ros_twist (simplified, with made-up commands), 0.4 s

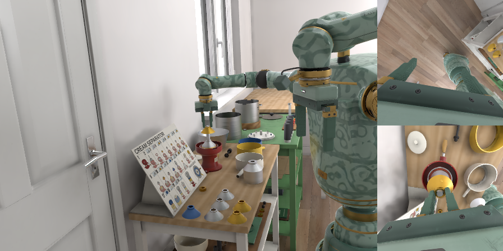R 430 -614 229, 0 0 -100, -99 12 0, 25. L 390 380 424, 0 0 -100, 0 -100 0, 110. Base. Camera 769 1093 662, -14 -96 -24, -98 16 -8

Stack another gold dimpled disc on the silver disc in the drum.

right_twist: {linear: {x: -0.001, y: 0.001, z: -0.105}, angular: {x: 0.00, y: 0.00, z: 0.00}}
right_gripper: {position: 0.000}
left_twist: {linear: {x: 0.000, y: 0.000, z: 0.000}, angular: {x: 0.00, y: 0.00, z: 0.00}}
left_gripper: {position: 0.110}
cmd_vel: {linear: {x: 0.000, y: 0.000}, angular: {z: 0.000}}
